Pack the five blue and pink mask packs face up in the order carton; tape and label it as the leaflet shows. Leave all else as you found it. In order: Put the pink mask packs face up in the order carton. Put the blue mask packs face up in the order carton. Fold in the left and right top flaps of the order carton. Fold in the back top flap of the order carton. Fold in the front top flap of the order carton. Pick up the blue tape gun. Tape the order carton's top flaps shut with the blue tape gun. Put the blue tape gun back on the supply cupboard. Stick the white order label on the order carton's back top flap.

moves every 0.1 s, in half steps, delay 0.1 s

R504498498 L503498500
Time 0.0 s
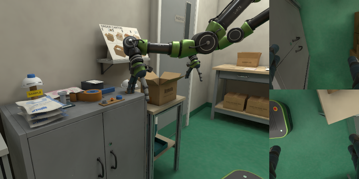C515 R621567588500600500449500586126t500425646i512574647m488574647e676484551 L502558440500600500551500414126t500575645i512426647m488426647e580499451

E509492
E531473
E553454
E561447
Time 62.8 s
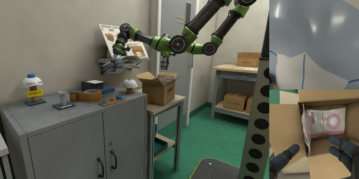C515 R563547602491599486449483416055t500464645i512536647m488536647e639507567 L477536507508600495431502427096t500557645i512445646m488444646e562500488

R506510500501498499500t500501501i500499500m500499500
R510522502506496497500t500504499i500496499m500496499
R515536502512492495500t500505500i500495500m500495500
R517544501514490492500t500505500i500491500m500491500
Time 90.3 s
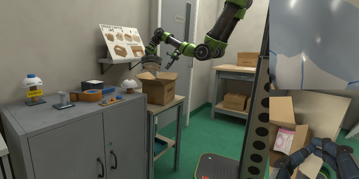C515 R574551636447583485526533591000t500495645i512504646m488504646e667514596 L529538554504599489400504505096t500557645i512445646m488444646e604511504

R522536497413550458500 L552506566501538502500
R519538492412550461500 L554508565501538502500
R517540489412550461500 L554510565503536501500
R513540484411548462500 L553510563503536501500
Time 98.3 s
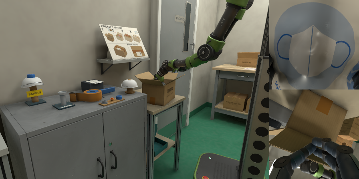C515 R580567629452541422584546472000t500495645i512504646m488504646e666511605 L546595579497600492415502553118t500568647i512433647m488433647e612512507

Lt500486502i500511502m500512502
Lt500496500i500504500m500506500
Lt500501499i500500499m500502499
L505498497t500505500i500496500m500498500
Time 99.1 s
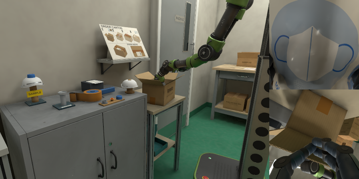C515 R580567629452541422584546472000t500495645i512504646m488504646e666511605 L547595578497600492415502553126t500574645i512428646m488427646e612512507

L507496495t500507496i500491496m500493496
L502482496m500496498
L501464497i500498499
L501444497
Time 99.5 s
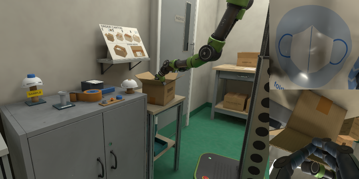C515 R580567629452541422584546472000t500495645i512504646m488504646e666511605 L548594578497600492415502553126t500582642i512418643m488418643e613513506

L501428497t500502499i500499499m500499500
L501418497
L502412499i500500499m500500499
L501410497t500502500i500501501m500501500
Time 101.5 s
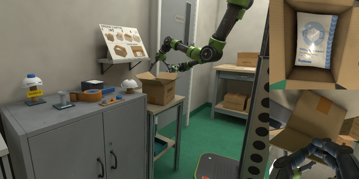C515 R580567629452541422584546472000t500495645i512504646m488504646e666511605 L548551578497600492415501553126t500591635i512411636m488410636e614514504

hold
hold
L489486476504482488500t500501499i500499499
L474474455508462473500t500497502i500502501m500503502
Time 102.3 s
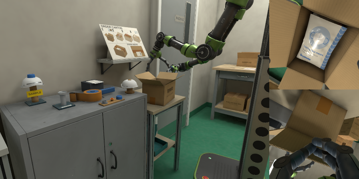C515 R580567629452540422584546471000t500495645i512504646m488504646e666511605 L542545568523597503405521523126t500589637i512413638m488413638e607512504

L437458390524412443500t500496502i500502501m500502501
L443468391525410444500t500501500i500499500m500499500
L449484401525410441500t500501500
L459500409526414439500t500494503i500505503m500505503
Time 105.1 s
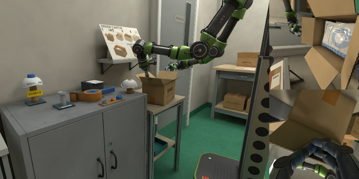C515 R574561622452541423584546472000t500495645i512504646m488505646e668514598 L529541548548541578479591465126t500585640i512417641m488417641e590508489

R468456439513500491500 L542470565487500509500
R464468430518500490500 L545484576483500511500t500497501
R464482423519500489500 L546496582481500511500
R466500419519502489500 L543512584481500511500t500496502
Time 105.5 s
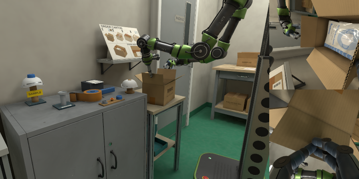C515 R569554613454549426587544476000t500495645i512504646m488505646e671516591 L535537558546549574474587459126t500587639i512417641m488417641e593509493

R469516422519502489500 L539526582481500511500t500496502
R476530429518502490500 L533542577482500512500
R481536440518500490500 L529552570482500512500t500496503
R488544450518500490500t500505498i500496499m500496499 L523562559483500511500t500496503
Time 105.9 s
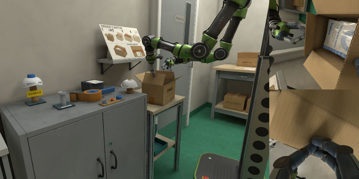C515 R563556601457560432589540480000t500495645i512504646m488504646e672517585 L541540571542560568469580449126t500585639i512417641m488417641e596509499

R492548460518500490500t500507497i500495499m500495498 L517568549483500511500
R497550468517500489500 L509568535487500509500t500496502
R501542477514498493500i500498499 L503558522487500509500
R516512499510494500500t500506497 L489524512485500510500
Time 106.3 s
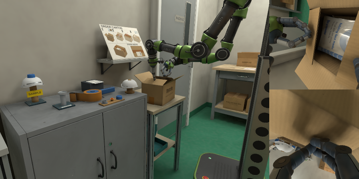C515 R561563594461569439591537483000t500495645i512501645m488503646e673518582 L544551579538569561464572441126t500583641i512417641m488417641e598508504

R534476521509486513500 L480490509482500512500t500500499
R558440535513480525500 L474472508475502517500t500502499
R574418534519478538500t500504499i500499500m500498499 L476472511470504520500t500504497i500498499m500498499
R581418505532484551500t500502500i500500501m500499500 L482482512467508523500t500504498
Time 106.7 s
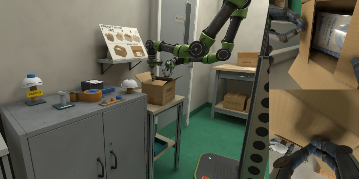C515 R565562596461571441590542491000t500496644i512502645m488503646e675518581 L541553581533578554459563434126t500581641i512417641m488417641e596506508

R582428471541492559500i500499500 L489494515465510524500t500505497i500498498m500498498
R579440441548498564500i500499500 L496504515464510525500t500504498
R577450425552502566500t500501500 L499510516464510525500t500505497i500497498m500497498
R575468412557500563500 L500520514465510527500
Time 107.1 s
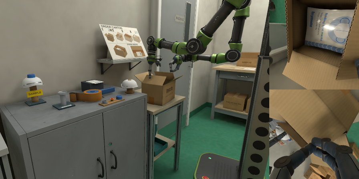C515 R577550594444568453574566509000t500496645i512504646m488504647e692520571 L538552583524590536449543426126t500586638i512415640m488415640e595502515

R574488403562498559500 L500528514465510527500t500504497i500495497m500495497
R572510393568492550500i500499500m500499500 L502540513466508525500m500496497
R570526387572488545500t500501499 L502552513468506524500t500502498i500496497
R565542390574486541500 L502564511473504521500t500504497i500495496m500495496
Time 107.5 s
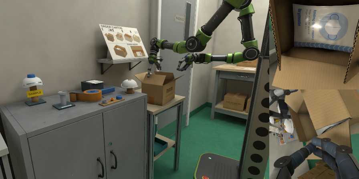C515 R588547579424560475550579535000t500495646i512504646m488504647e715515559 L538556585512598516440520422126t500591635i512411637m488411637e596499523

R553556401573482540500 L501568509478502517500i500496497m500496497
R528574428570478539500 L502564503t500505497i500495497m500495497
R500584454566474537500 L500556500492500506500t500504497i500496498m500496498
R483578475554474533500 L501546497i500496498m500497498
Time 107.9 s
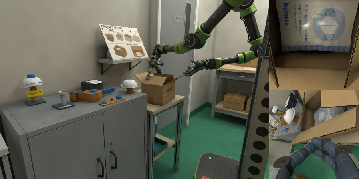C515 R597555563413549490529565570000t500495645i512504647m488504647e730510564 L538566587502600502438503422126t500597631i512405633m488406633e596494530

R481562486541478525500 L501536497m500498499
R487538492525486515500 L502526496
Lt500497502i500504503m500503502
Lt500493505i500507505m500507505
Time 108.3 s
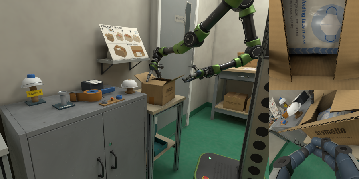C515 R594566560408537491511547587000t500495645i512504647m488504647e723514566 L537571587501600501438501422126t500598630i512400630m488401631e595491532

Lt500491506i500510506m500509506
hold
Lt500493505i500507504m500507504
Lt500495504i500504503m500505503
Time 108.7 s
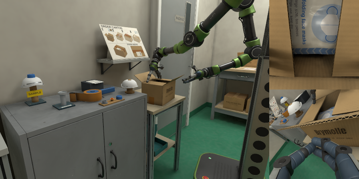C515 R594566560408537490509546588000t500495645i512504647m488504647e722514566 L538572587501600501438501422126t500597631i512404632m488404633e595491532

Lt500496503i500503502m500503502
R500500500 Lt500497502i500502501m500502501
Lt500498501i500502501m500501501
Li500501501
R499500498 Lt500499501
Lm500501501
Li500501501
hold
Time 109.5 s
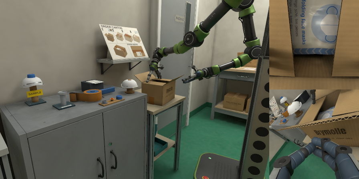C515 R594567560408537490509546588000t500495645i512504647m488504647e722514566 L538572587501600501438501422126t500598631i512403632m488403632e595491533

Lt500497502i500503502m500502502
Lt500496503m500503502
Li500504502m500504502
hold
Lt500497502i500502502m500503502
Lt500498502i500501501m500501501
hold
Lm500501501
Lt500497502m500502502
Lt500494504i500505503m500505503
Lt500492505i500506504m500506504
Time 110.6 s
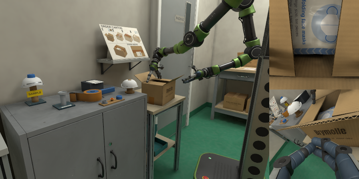C515 R594567560408537490509546588000t500495645i512504647m488504647e722514566 L538572587500600501438501422126t500597631i512403632m488403632e595491533

hold
Lt500495504i500504503m500504503
Lt500496502i500503502m500503502
Lt500498502i500502502m500502502
Lt500498501i500502501m500502501
Lt500499501i500502501m500502501
hold
Lm500501501
hold
Lt500498501
Lt500499501i500500501
hold
Li500501501
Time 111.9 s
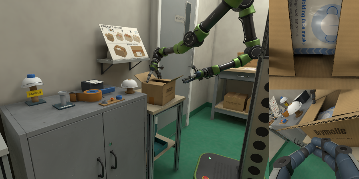C515 R594567560408537490509546588000t500495645i512504647m488504647e722514566 L538572587501600501438501422126t500598631i512403632m488403632e595491532

Lt500497502i500503502m500502502
Lt500494504i500505503m500505503
Lt500492505i500507504m500507504
Li500506504m500506504
Lt500495504i500504503m500504503
Lt500497502i500503502m500503502
Lt500498502i500502502m500502502
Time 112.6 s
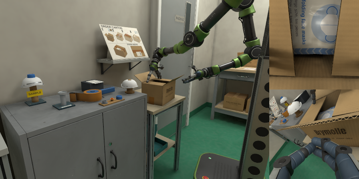C515 R594567560408537490509546588000t500495645i512504647m488504647e722514566 L538572587501600501438501422126t500597631i512403632m488403632e595491532

Lt500498501i500502501m500502501
Lt500499501m500501501
hold
Li500501501
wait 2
Lt500498502i500502502
Lt500497502i500503502m500503502
Lt500496502i500504502
R494498499500502500500 Lt500493504i500506503m500505503
R478492503501504502500 Lt500495504i500504503
R464480508501508502500 Lt500497502i500503502m500503502
R457460515500508500500 Lt500498501i500502501m500502501
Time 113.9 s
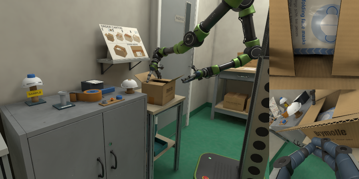C515 R592566561407537492510546588000t500495645i512504647m488504647e721514566 L538572587501600501438501422126t500596631i512404633m488404633e595491532

R453444520501506494500 Lt500499501i500501501m500501501
R449436525501502487500
R444438531502502482500
R437448539501500480500 Lt500499501i500501501m500501501
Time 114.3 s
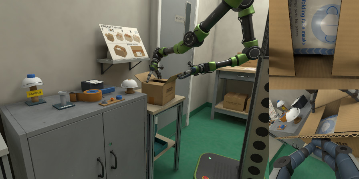C515 R584558564409540494514545588000t500495645i512504647m488504647e718515567 L538572587501600501438501422126t500597631i512404632m488403632e595491532

R431462545503502479500
R428480547503500479500
R426498548501502477500 Lt500497502i500502502m500502502
R430516546503500476500 Lt500496502i500503502m500503502
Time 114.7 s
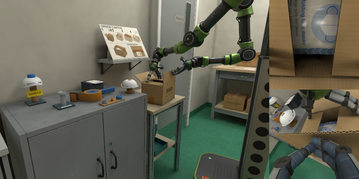C515 R573553571414551494520543588000t500495645i512503646m488504647e709518567 L538572587501600501438501422126t500597631i512403632m488403632e595491533

R433532544502500474500m500499499
R440548536502500472500
R450556529503502469500t500502499 Lt500499501
R463554520502502472500m500499499 Li500502501m500502501
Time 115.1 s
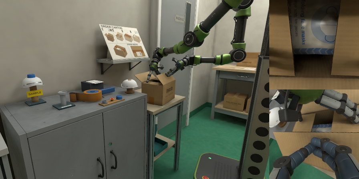C515 R563558578422563495526539589000t500494645i512503646m488503646e694520571 L537572587500600501438501422126t500595632i512403632m488403632e595491532

R476546511503500476500t500503499i500499500m500500501 L501496497502504499500
R487538506502500482500i500499499m500501501 L492472496505512497500t500500501i500500501m500500501
R494530502501500487500 L484444494505524494500t500502499i500497499m500497499
R499522498t500503499m500502501 L475418495507536495500t500504497i500496498m500496498
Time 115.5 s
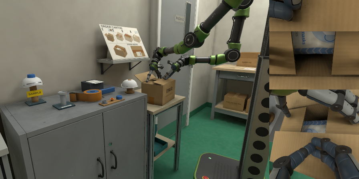C515 R559565581431573496531534589000t500494646i512503646m488500645e685520574 L537570587501600502435502424126t500596632i512404633m488404633e596493531

Ri500499500 L473414492504548499500t500502499i500499499m500499499
R502508496502500499500 L475430488500560507500t500495504i500505503m500504503
L477454484495570513500t500495503i500504502m500504502
Rt500502499m500503502 L478470481492576517500t500492505i500504501m500509505
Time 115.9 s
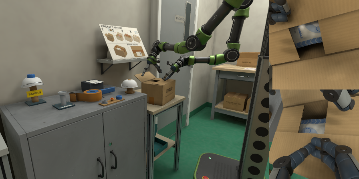C515 R559566581433574496532533589000t500494646i512503646m488500644e684520574 L533558586502600503417503445126t500597632i512404633m488403633e598498526

L478478481492578520500t500492505i500509506m500510506
R503506498 L476482483493578522500t500492505i500510507m500510506
L474488486494578523500t500492505i500504502m500501500
L467496498497580521500t500499501i500503502m500502501
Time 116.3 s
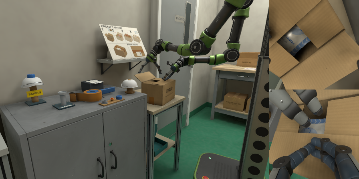C515 R559566581433574496532533589000t500493646i512503646m488500645e684520574 L529554584492600500401492486126t500587638i512413639m488414639e602504518

L462506509500580517500t500498501i500504502m500503502
Rm500504501 L459516518501578512500t500491504i500510505m500510505
L463528523499570503500t500498501i500503502m500503502
L475538517495552489500t500494503i500503502m500503502
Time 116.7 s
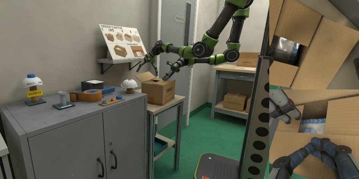C515 R559566581433574496532533589000t500493646i512503646m488500644e684520574 L522556585484599504406484530126t500581641i512419642m488419641e604508512

Ri500499499 L489542512491534477500t500504498i500497499m500497499
Rt500502498 L500536507489520474500t500498501i500502501m500502501
L507526500489510476500t500504499i500498500m500499500
L519508492492506481500t500498501i500503501m500503501
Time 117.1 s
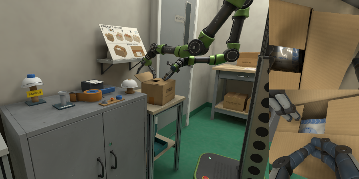C515 R559566581433574496532533589000t500494645i512503646m488500644e684520574 L520562587496600501413496549126t500581641i512419642m488418642e598504515

Rt500502499 L528488484493502486500t500503499i500499499m500498499
Ri500499500 L535464476495500489500i500499499
L541448472m500498499
L547442470495500493500
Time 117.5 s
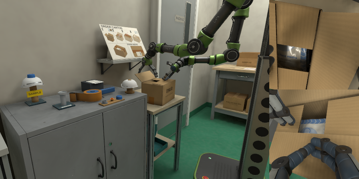C515 R559566581433574496532533589000t500493645i512502646m488500644e684520574 L524560585504600498414504550126t500586639i512418642m488418641e597503515

L552444467495500493500t500498501
Rt500502499 L559454462496500491500t500497501
Rm500505502 L565468458496500491500
L569482455496500491500t500496502
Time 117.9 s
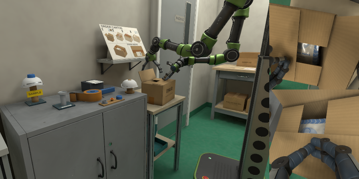C515 R559566581433574496532533589000t500493645i512502646m488500644e684520574 L533551579507600496414509550126t500586639i512417641m488417641e602507511

L566494455495500493500
Rt500501499 L558502460495500493500
L546508468
R503506498 L536512478495500493500t500497502
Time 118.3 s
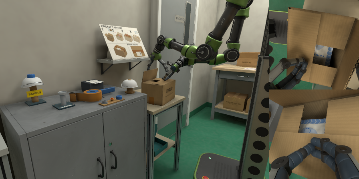C515 R559566581433574496532533589000t500493644i512502646m488501644e684520574 L543550572511599494414512550126t500584640i512417641m488417641e608512505

L531516481495500493500
L531522481494500492500
L531530479493500490500t500496502
L531538479495500489500
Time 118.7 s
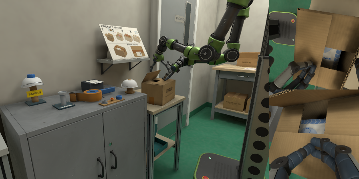C515 R559566581433574496532533589000t500493644i512502646m488500643e684520574 L548553569514599492415516550126t500585640i512417641m488417641e611513502

R516498499501500502500 L528544481495500489500
R545480506499500506500 L525548483495500489500t500496502
R574460512498500508500 L518546488
R593444516498498511500 L515540490495500493500
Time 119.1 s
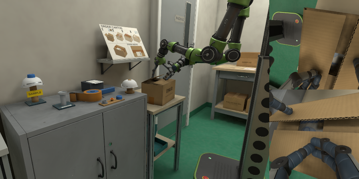C515 R562565582432573496532534589000t500493644i512502646m488502644e686520573 L552559566518598489416521549126t500583641i512417641m488417641e613515500

R589444514501498512500 L511530495
R561460507 L507520495t500499501
R532480500501500504500m500500501
Rt500502500m500499500
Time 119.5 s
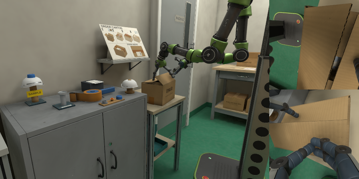C515 R575557584428570496529535589000t500493644i512502646m488505646e699519569 L553563565519597488416523549126t500584640i512417641m488417641e614515499

Rm500498500
R502500499 L502504499
hold
hold
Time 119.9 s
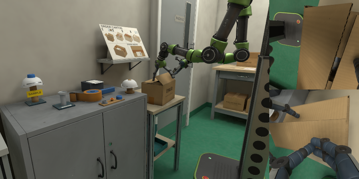C515 R575557584428569496529536589000t500493645i512502646m488504646e700519568 L553563565519597488416523549126t500584641i512417641m488417641e614515499

Rm500498499
R504500499 L502502499t500498501
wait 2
Rm500498500
R502498499
hold
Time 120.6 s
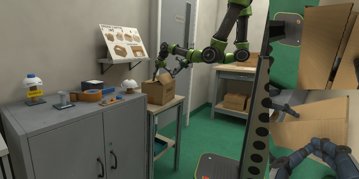C515 R575557584428569496529536589000t500493645i512502646m488503646e700519568 L553563565520597488416523549126t500584640i512417641m488417641e614515499

Rt500502499
R522506497m500498499 Lt500498501
R547516494
R565542492
R569566491
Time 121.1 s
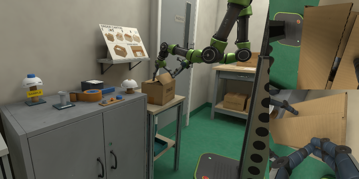C515 R579558583428569496529536589000t500493644i512502646m488503646e702519567 L553563565520597488416523549126t500584641i512417641m488417641e614515499

R559590494 Lt500498500
R545604496t500503500
R523598501
R504580509
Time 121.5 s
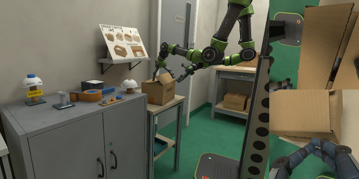C515 R588573582428569496529536589000t500494645i512502646m488503646e708517563 L553563565520597488416523549126t500584639i512417641m488417641e614515499

R490552514 Lt500498502
R484528516t500502499 Lt500498502
R482512517
R484504516
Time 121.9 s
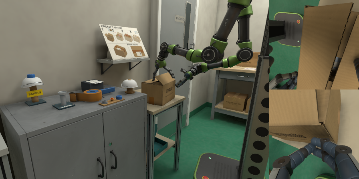C515 R587581585428569496529536589000t500494645i512503646m488503646e704518565 L553563565520597488416523549126t500584640i512417641m488417641e614515499

R487500516
R487498516
R487498513 Lt500497502
R490498510 Lt500496502
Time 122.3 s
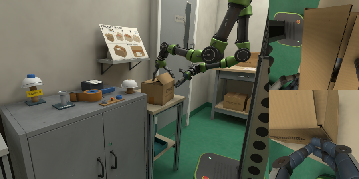C515 R585582587428569496529536589000t500494645i512502646m488503646e701519566 L553563565520597488416523549126t500585640i512417641m488417641e614515499

R493498507
Lt500495503
Lt500495503
hold
